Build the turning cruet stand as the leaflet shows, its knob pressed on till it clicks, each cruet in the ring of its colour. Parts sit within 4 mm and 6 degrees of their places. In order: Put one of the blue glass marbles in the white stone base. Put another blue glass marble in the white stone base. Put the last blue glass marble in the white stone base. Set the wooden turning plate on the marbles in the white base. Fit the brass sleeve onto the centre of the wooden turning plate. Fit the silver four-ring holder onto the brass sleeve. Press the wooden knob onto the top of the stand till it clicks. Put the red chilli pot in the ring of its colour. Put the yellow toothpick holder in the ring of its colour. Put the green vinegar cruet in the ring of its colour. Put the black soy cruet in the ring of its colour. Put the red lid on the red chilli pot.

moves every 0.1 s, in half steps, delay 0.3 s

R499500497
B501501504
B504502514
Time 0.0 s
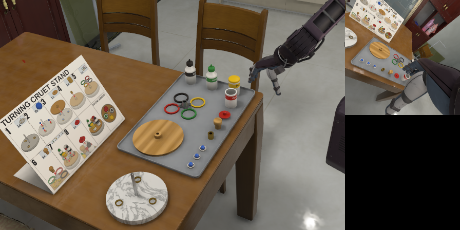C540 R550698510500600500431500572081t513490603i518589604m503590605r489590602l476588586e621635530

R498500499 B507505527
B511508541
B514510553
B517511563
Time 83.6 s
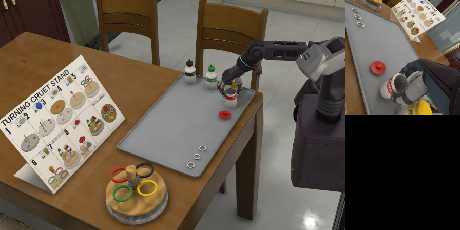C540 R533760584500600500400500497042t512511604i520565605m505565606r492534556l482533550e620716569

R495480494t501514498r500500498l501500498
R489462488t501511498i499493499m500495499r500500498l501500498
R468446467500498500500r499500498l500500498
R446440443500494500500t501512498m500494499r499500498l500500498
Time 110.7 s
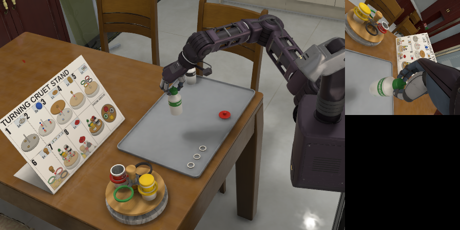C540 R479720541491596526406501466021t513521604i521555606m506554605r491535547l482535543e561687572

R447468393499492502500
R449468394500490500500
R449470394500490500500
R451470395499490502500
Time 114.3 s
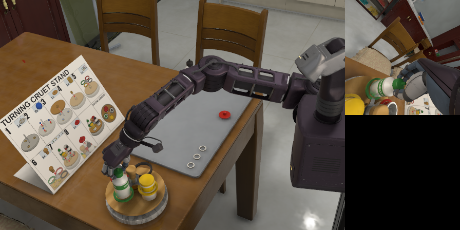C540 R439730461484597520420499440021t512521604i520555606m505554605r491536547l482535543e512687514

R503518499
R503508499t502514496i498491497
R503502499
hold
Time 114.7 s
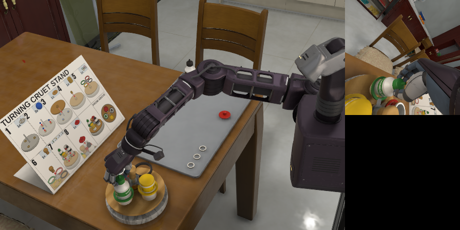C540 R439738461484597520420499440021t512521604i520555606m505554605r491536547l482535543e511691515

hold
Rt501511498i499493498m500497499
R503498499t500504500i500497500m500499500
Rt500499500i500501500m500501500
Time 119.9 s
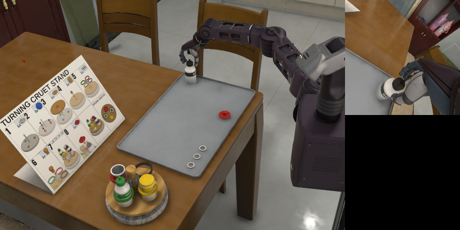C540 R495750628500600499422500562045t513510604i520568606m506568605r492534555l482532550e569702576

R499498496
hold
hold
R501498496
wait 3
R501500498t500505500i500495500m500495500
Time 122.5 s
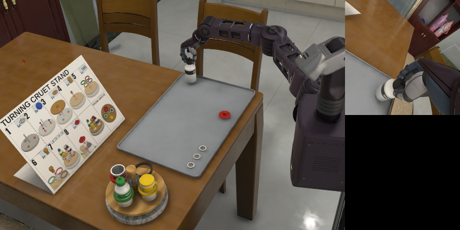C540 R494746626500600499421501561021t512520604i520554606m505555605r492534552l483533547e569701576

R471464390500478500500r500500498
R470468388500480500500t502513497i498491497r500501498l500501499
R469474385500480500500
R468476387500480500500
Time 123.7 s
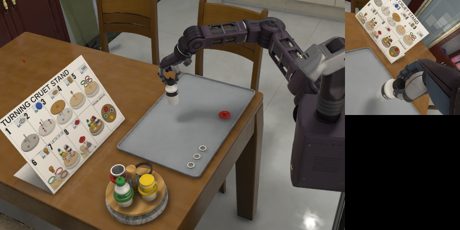C540 R476728564500600500403500524021t513521604i520554606m505555605r492535547l482534543e565691574

R470478388499480502500
R468478387498478499500
R468478387498478499500e440476458
R468478387500480500500e442472452
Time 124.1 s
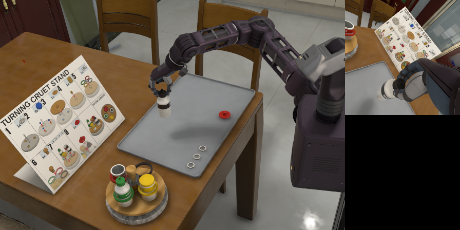C540 R470723542500600501400500510021t512521604i520554606m505555605r491536547l482535543e555687569

R471478386499480502500e443474449
R471482386500480500500e442482444
R470486388500478500500e441486440
R468492387500478500500e443492436
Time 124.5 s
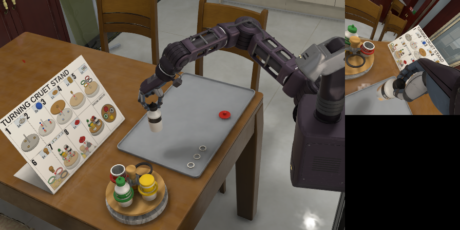C540 R463719519501600500400501495021t512521604i520554606m505555605r491536547l482535543e543682561

R470504390499480502500e445500435
R475516400499482502500e451508441
R484528430499486502500e466514460
R491534462499490502500e481518481
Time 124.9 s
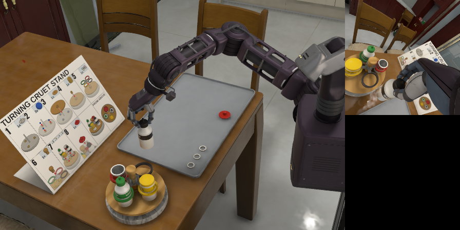C540 R456717497501600500402501481021t512521604i520554606m505555605r491536547l482535543e531679549

R498526487
R501510496500498500500
hold
hold
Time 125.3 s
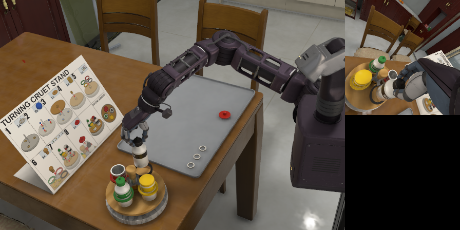C540 R453723485500600500404500472021t512521604i520554606m505555605r491536547l482535543e523681540

hold
R501510496
R502524494
R504528495
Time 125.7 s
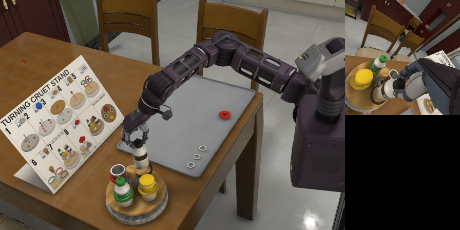C540 R453724485500600500404500472021t512521604i520554606m505555605r491536547l482535543e523682540

R503526497
R503526497
R503534497
R501536498
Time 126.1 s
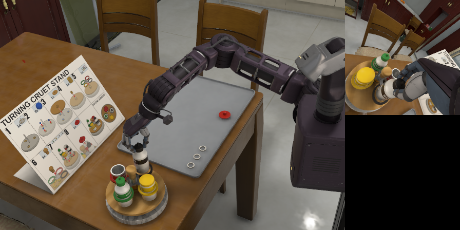C540 R453728485500600500404500472021t512521604i520554606m505555605r491536547l482535543e522684540

R501536498
R501528498
R503520497t502514496i498491497m500496499
hold
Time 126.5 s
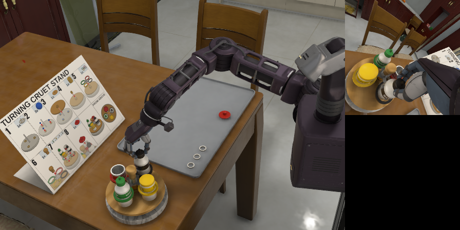C540 R453735485500600500404500472021t512521604i520554606m505555605r491536547l482535543e522687540

R503502499
hold
hold
hold
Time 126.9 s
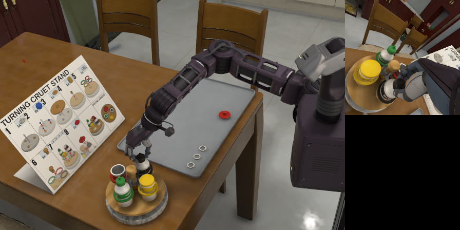C540 R453739484500600500404500472021t512521604i520554606m505555605r491536547l482535543e521690541

hold
hold
hold
Rt502509498i499494498m500497499
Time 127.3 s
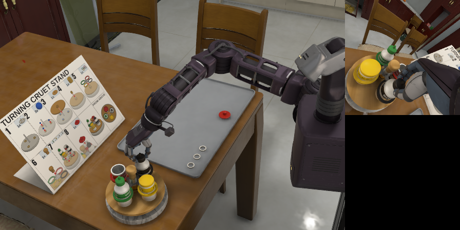C540 R453739485500600500404500472021t512521604i520554606m505555605r491536547l482535543e521690541

Rt500502500i500499500m500499500
Rt500498500i500501500m500502500
Rt500497500i500503500m500504500
Rt500494500i500509500m500507500r500500501l500500501
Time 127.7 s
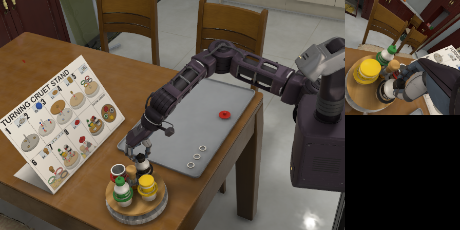C540 R453739485500600500404500472022t513521604i520555606m505555605r491536547l482535543e521690541

Rt500494500m500506500l500499503
Rt500498500m500504500r500498505l501498504
Ri500501499r500499503l500499503
R501494496l500500502
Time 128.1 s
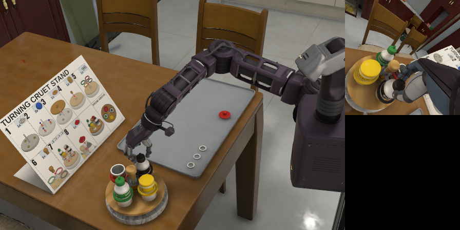C540 R453739485500600500404500472033t512516605i520561606m505561605r491536548l481535544e521690541

R503474497r500500502l500500501e503480497
R508452502t500502500m500499500r500499504l501499503
R519438519t500506499i500497500m500497499l501499502
R536442539500498500500t500504500i500496500m500496500l501499502
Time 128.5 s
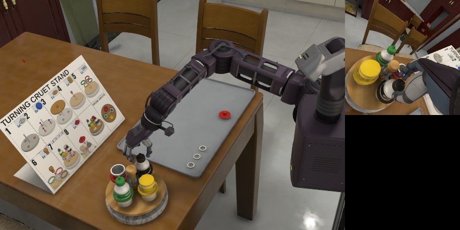C540 R453738484500600500404500472036t512515605i520564605m505563605r491535551l481534547e521690541

R556464564t500504500i500498500m500498500l501500500
R572490579500496500500t500499500
R578514585t500502500i500499500m500498500e579510583
R577526587500496500500t500499500i500499500m500499500e584518579
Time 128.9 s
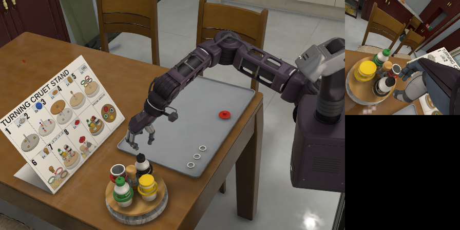C540 R458728490500600500404500471029t513519604i520561605m505560605r491534555l482533550e525684544

R576532585t500503500m500498500e589526572
R575538582t500499500i500499500m500501500e592536567
R575538582501498498500e595536557
R576538585t500499500m500501500e603536551
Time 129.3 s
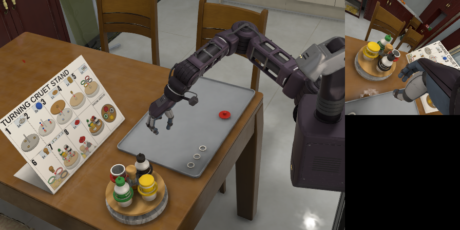C540 R473730507499600500405499469027t513520604i520560605m505559605r491534555l482533550e541686561

R574538584501496498500
R574538584
R574540584
R574538584502498501500
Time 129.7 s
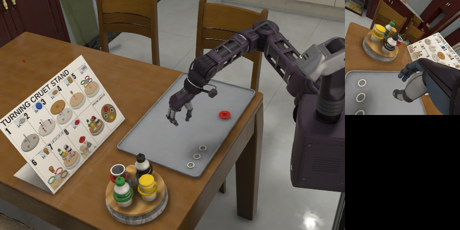C540 R488738524499600500405499468027t513520604i520559605m505560605r491534555l482533550e560693573

R574538584
R574538584500496500500
R574540584
R572544583501498498500
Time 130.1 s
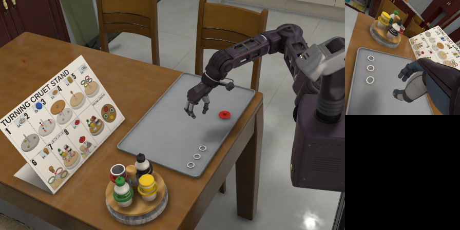C540 R502746542499600500406499466027t513520604i520559605m505560605r491534555l482533550e582701578

R570550578501498498500
R561556572e560522481
R543560551502498501500
R525558529502498501500
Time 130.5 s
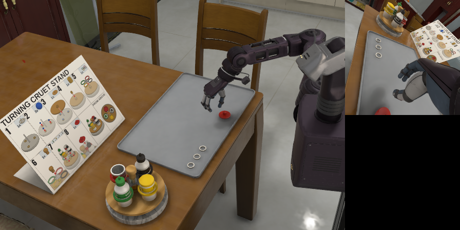C540 R517754559499600500406499465027t513520604i520559605m505560605r491534555l482533550e602706576

R510546509
R502530501
R499514497
hold
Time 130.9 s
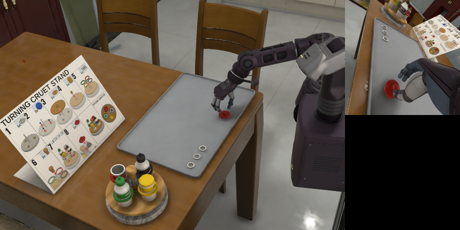C540 R525766568499600500407499463027t513520604i520559605m505560605r491534555l482533550e611709574

hold
hold
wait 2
R498500499
hold
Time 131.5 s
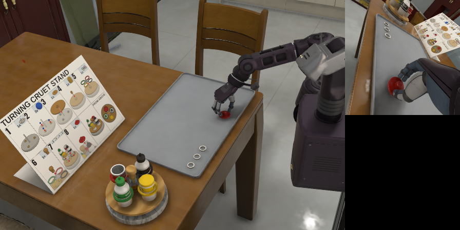C540 R525769568499600500407499463027t513520604i520559605m505560605r491534555l482533550e610709574

hold
R499500497
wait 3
R501500498t500504500i500496500m500495500
hold
Rt500504500i500496500m500495500
R501500498t500504500i500496500m500495500
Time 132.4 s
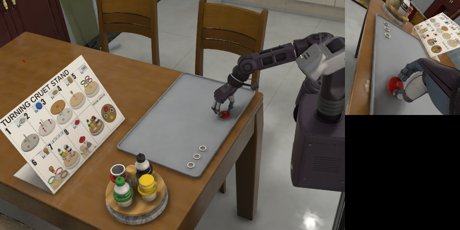C540 R525769568499600500407499463027t513520604i520559605m505559605r491534555l482533550e610709574

Ri500496500m500495500
Rt500504500i500496500m500495500
Rt500504500i500496500m500495500
Rt500502500i500496500m500497500
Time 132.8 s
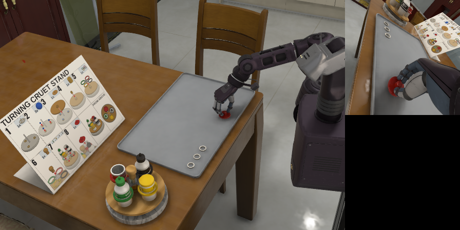C540 R525769568499600500407499463015t513525604i520553605m505552605r491534555l482533550e610709574

Rt500499500i500495500m500500499
Rt500505499i499499500m500497499
Rt501510497i499498499m500495498r500500499l500500499
Rt501511497r500500497l500500498
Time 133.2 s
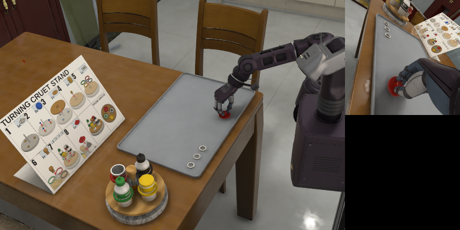C540 R525769568499600500407499463010t513526605i520549606m505549606r491534555l482533550e610709574

R499496497i499497498
R497482495r500500498l501500498
R490464491r500500498l501500498
R471444472t500508498r500500498
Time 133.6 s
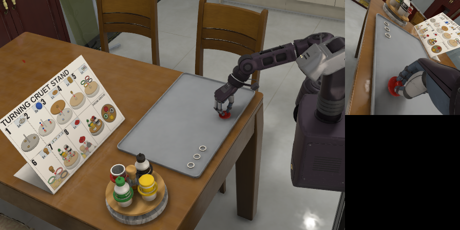C540 R525769568499600500407499463009t513527604i520550605m506549606r491534553l482533548e610709574

R449436450
R429438432t500509497r500500498l500500498
R421446423
R418454420
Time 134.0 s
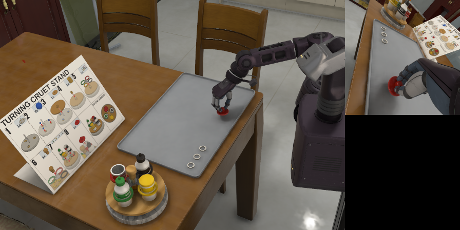C540 R522761565499600500407499463009t513527604i519550605m506549606r492533551l483533546e609709574

R419456418i500496499m499495498r500501498l500501499
R418462420l500501499
R416464419l500501499e390462491
R414464419t501509498r500501499l500501499
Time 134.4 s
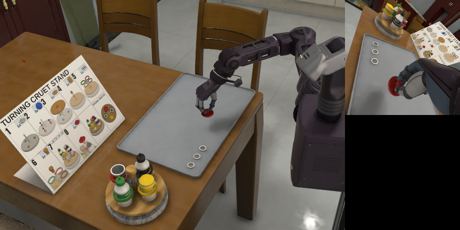C540 R506751550500600500407500463009t513528604i519550605m506549606r492533549l482533545e594704578

R417464417500500500500
R417464417t501511497i499495498m500494497r500501499
R417466417r500501500
R416464419
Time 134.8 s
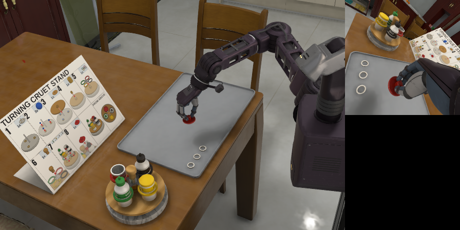C540 R490744534500600500407500463008t513528604i520550605m505548606r492535547l482535543e572697576

R417464417
R417464417e410470434
R419466418e416470428
R419466418
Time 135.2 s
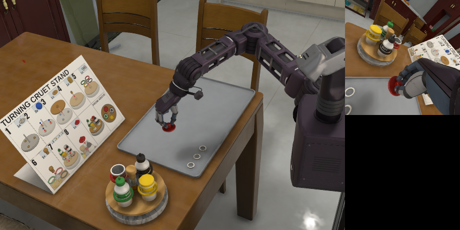C540 R473737518501600500407501463008t513528604i520549605m505548605r492535547l482535543e550691568

R419468418
R418474415
R419478416
R423492417
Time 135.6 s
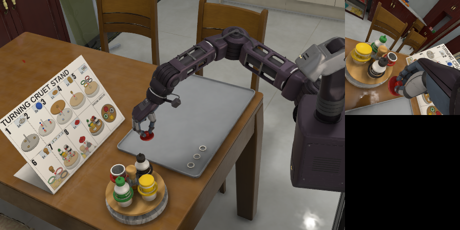C540 R456730502501600500407501463008t513528604i520549605m505548605r492536547l482535543e533686554

R430506423
R452526447e466520429
R475536471e482518463
R492528491
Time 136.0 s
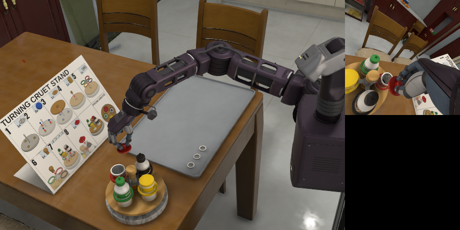C540 R440727485501600500407501463008t513528604i520549605m505548605r492536547l482535543e518686534

R499510497t500511496
hold
hold
hold
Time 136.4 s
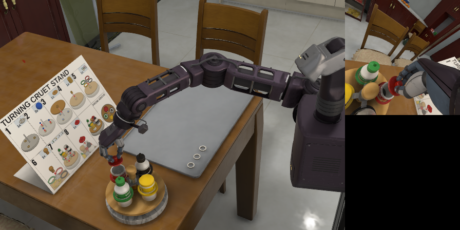C540 R435733480500600500407500463008t513528604i520549605m505548605r492536547l482535543e513690524

hold
hold
R504498499
hold
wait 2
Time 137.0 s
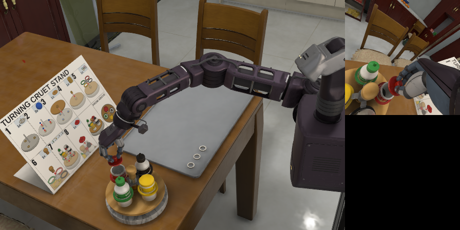C540 R434733480500600500407500463008t513528604i520549605m505548605r492536547l482535543e513690524

R502518501
R501538503
R501544503
R500536500
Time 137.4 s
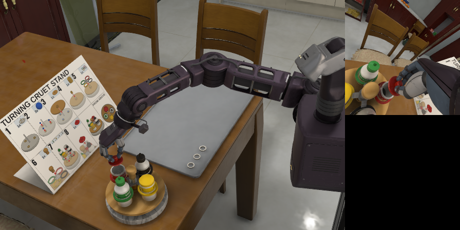C540 R435733480500600500407500463008t513528604i520549605m505548605r492536547l482535543e514690524

R501524498
R503520497
hold
R501504498
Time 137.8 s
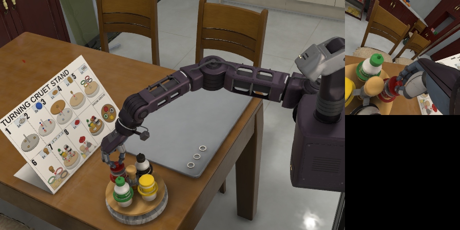C540 R435741481500600500407500463008t513528604i520549605m505548605r492536547l482535543e513694525

hold
hold
hold
hold
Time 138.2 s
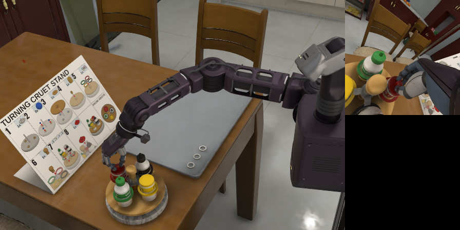C540 R435743481500600500407500463008t513528604i520549605m505548605r492536547l482535543e513695525

Rt500506498i499497499m500497499
Rt500501500i500499500m500499500
Rt500498500i500502500m500502500
Rt500496500i500504500m500504500
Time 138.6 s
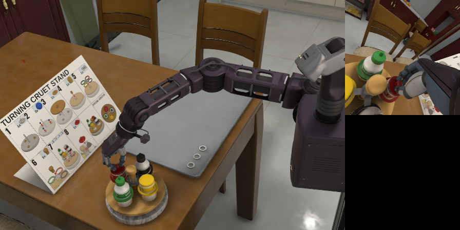C540 R435743481500600500407500463008t513528604i520549605m505548605r492536547l482535543e513695525

Rt500495500i500506500m500508500r500500501l500500501
Rm500507500r500499504l500499503
Rt500498500m500504500r500499503l500499502
Rr500499505l501499504
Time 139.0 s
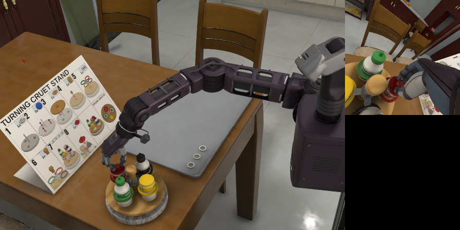C540 R435743481500600500407500463015t513525604i520552605m505551605r492536547l482535543e513695525

R503488499l500500503
R504468499r500499504
R518444508r500500502l500500501e513464519
R541428523l501499502e529450547
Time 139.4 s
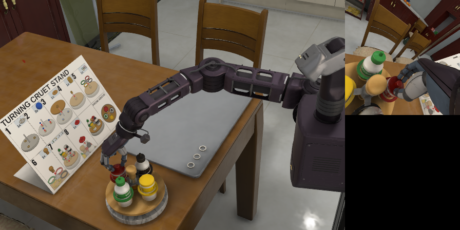C540 R435743481500600500407500463022t513522604i520556605m505557605r492534552l482534547e513695525

R565422541t500488500i500512500m500512500r500500501e543446570
R577426549t500481500i500519500m500519500e551450577
R584430554e561456580
R584434552e565462575
